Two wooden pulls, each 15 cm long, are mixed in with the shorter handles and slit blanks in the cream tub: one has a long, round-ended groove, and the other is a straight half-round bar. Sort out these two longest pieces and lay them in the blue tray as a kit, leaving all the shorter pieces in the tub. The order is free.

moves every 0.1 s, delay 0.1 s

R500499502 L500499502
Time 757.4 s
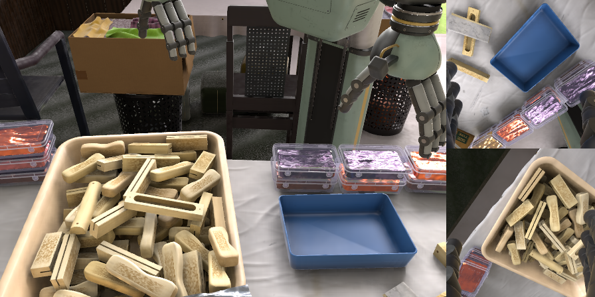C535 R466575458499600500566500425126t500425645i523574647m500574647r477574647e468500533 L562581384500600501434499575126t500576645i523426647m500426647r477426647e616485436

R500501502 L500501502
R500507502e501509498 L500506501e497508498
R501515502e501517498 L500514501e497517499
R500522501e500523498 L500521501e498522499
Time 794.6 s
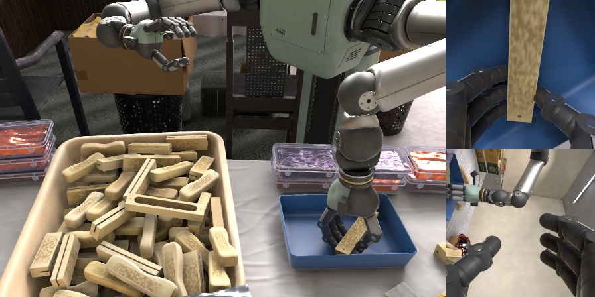C535 R477581466582494443509403523042t500469645i523529647m500529646r477529646e438597587 L562653389509599493576488436024t500522645i523480647m500480647r477480646e621553410

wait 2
L501499501t500493498i500504499m500505499r500504499
Lt500500499i500501500m500501500r500501500
L500498501t500501500i500499500m500499500r500499500
hold
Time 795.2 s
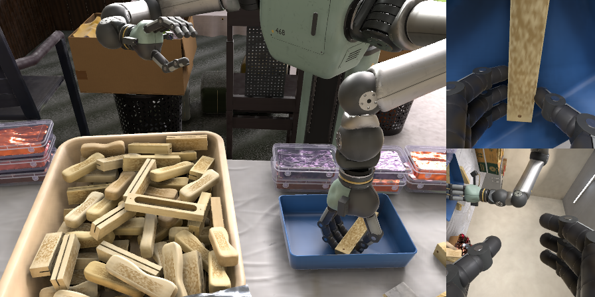C535 R477581466582494443509403523042t500469645i523529647m500529646r477529646e438598587 L562653389509599493576489436026t500524645i523480647m500480647r477480646e622554410

Lt500500499i500498500m500499500r500498500
L501496501t500501500m500498500
L500484501t500504500i500496500m500495500r500496500
L499471502t500504500
L497459502500502500500t500503500i500496500m500496500
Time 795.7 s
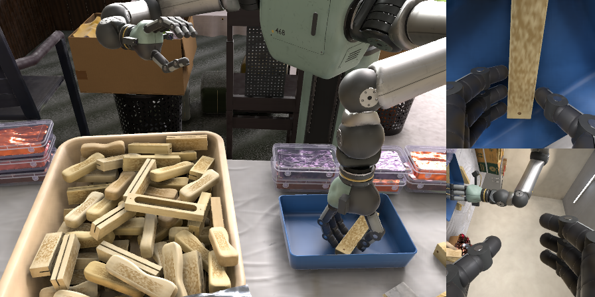C535 R477581466582494443509403523042t500469645i523529647m500529646r477529646e438598587 L562650389509599493576489436030t500525645i523477647m500477647r477478646e622553411

L495451503500505501500r500498500
L488448503500509502500e496475508
L480451503500513502500t500501500i500498499m500499499r500498500e487469509
L468459503500514502500t500505500i500495499m500495499r500495500e476471507
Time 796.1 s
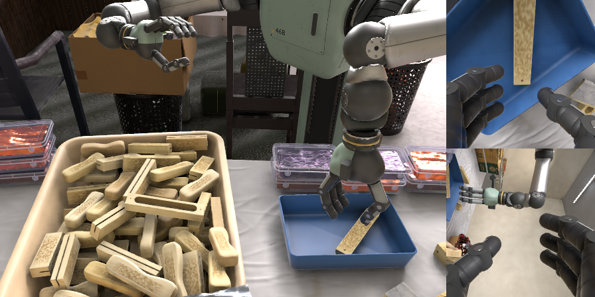C535 R477581466582494443509403523042t500469645i523529647m500529646r477529646e438597587 L559631390506599492571490431037t500528645i523474647m500474647r477475646e624546414

L459468503500514503500r500495500e468476505
L452478503500514503500i500497500m500496500
L450486503501514503500
L448493503501514503500
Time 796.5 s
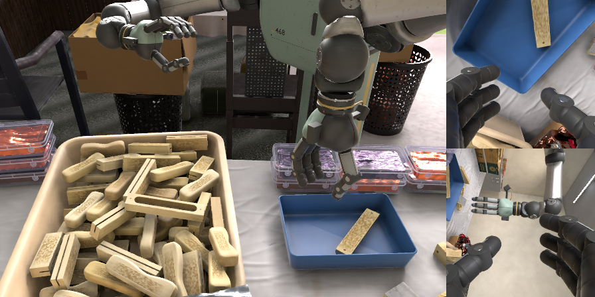C535 R477581466582494443509403523042t500469645i523529647m500529646r477529646e438597587 L542616391501600491555492417045t500532645i523470646m500469646r477470646e612535416

L448498503500514504500
L447500503500515504500
L447500502500515504500
L447500502500514504500e454499508
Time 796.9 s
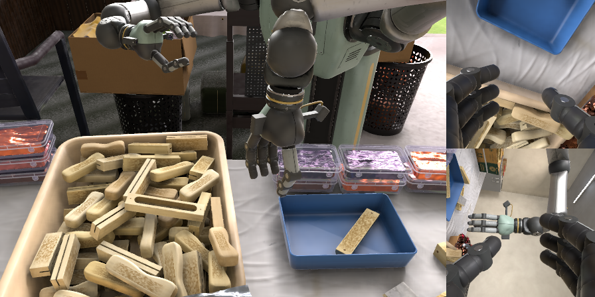C535 R477581466582494443509403523042t500469645i523529647m500529646r477529646e438597587 L519615392495600493536496407046t500533645i523469646m500469646r477469646e594532417

L447500503499514504500
L448500503499514504500
L449501502500514504500
L451501502500513503500e452516512
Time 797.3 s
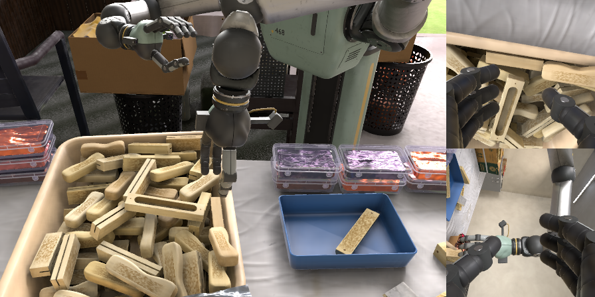C535 R476581466582494443509403523042t500469645i523529647m500529646r477529646e438597587 L495616393489599495516497401046t500533645i523469646m500469646r477469646e574533421

L456500502500512503500
L463500502500510503500
L471500501499508503500
L484500501499505502500
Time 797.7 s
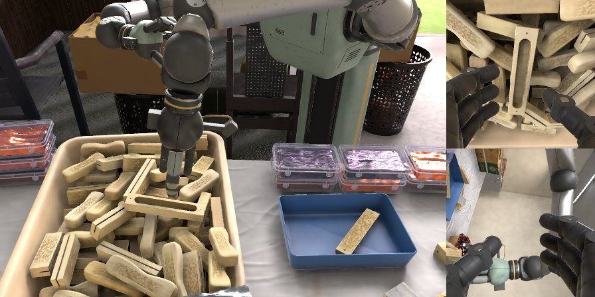C535 R476581466582494443508403523042t500469645i523529647m500529646r477529646e438597587 L475616394484599499498499400046t500533645i523469646m500469646r477469646e556538428

L495499501
hold
hold
L502499500
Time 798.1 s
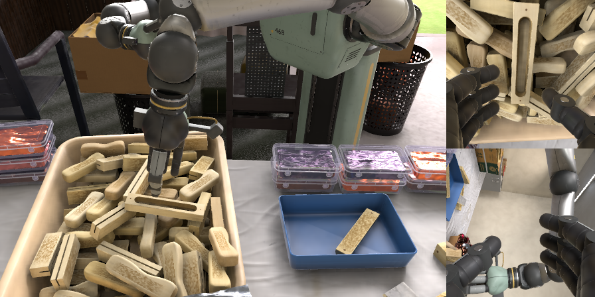C535 R476581466582494443509403523042t500469645i523529647m500529646r477529646e438597587 L470616395483599499493498400046t500533645i523469646m500469646r477469646e552540430

hold
L502499500
L504500498
hold
hold
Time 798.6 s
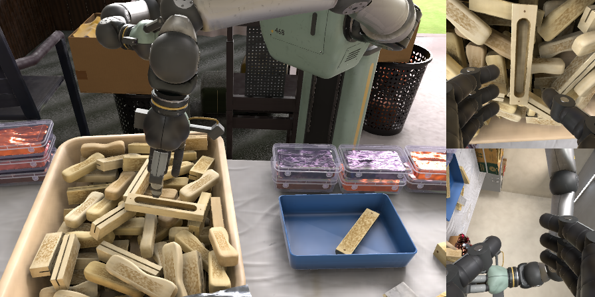C535 R476581466582494443508403523042t500469645i523529647m500529646r477529646e438597587 L471616394483599499493498400046t500533645i523469646m500469646r477469646e552540429

hold
L499512501501499500500e493514498
L497525501501498500500e491522495
L497530500
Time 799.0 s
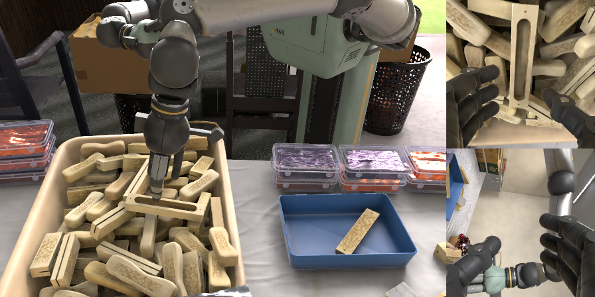C535 R476581466582494443509403523042t500469645i523529647m500529646r477529646e438597587 L470620394483599500494499400046t500533645i523469646m500469646r477469646e552541429

L497526500500499501500t500499500i500501500m500501500r500501500
L499521501t500495500i500504500m500504500r500505500
L501515501
L501507501500500500500t500499500i500500501m500500501r500500501
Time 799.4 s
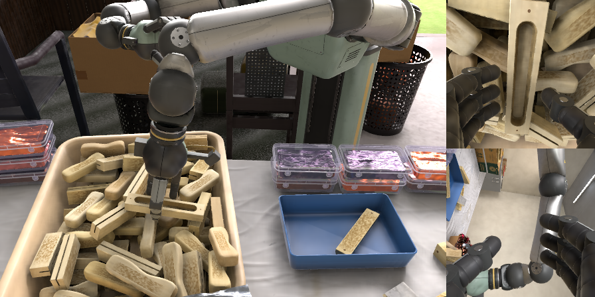C535 R476581466582494443509403523042t500469645i523529647m500529646r477529646e438597587 L469631394482598500496499400042t500531645i523471646m500471646r477472646e550549426

L501502501t500496499i500502500m500502500r500502500
Lt500499500i500501500m500501500r500501500
Lt500498500
Lt500494499i500504499m500504499r500504499
Lt500498500i500503500m500503500r500503500
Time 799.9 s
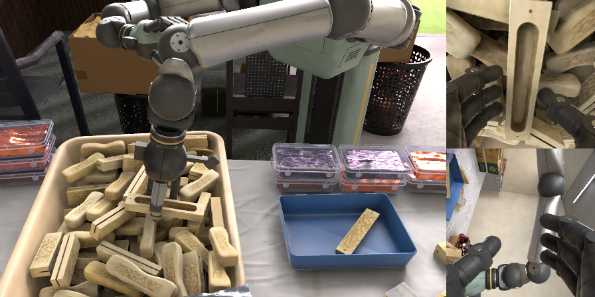C535 R476581466582494443509403523042t500469645i523529647m500529646r477529646e438597587 L468632394483598500496499400038t500528644i523473647m500472646r477473647e550550426

Lt500496500i500504500m500504500r500505500
Lt500497501i500504501m500504501
Li500504500m500504500r500505500
Lt500502500i500505500m500505500r500499500
